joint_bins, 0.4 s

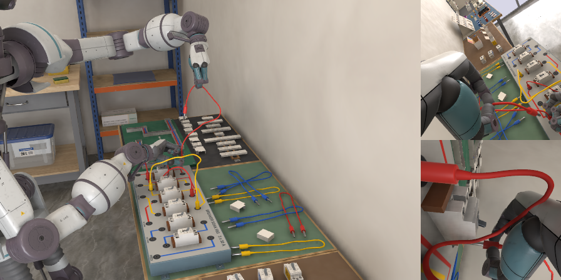R joints 35 10 -70 106 -2 -31 -32, 501 345 111, 84 35 -42, -29 93 22, 0, tips 24 43 132, 27 70 135, 9 56 79. L joints 60 78 -39 108 110 -73 -36, 553 403 377, 2 -3 -100, -47 88 -4, 0, tips 24 -49 132, 29 -62 134, 9 -56 78. Torso joints 568. Base. Camera 1005 -1167 843, -24 89 -38, 97 24 -4

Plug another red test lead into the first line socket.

125 129 129 126 125 133 128 0 128 128 128 128 128 128 128 128 128 128 128 128 128 128 128 128 0 128 128 128 128 128 128 128 128 128 128 128 128 128
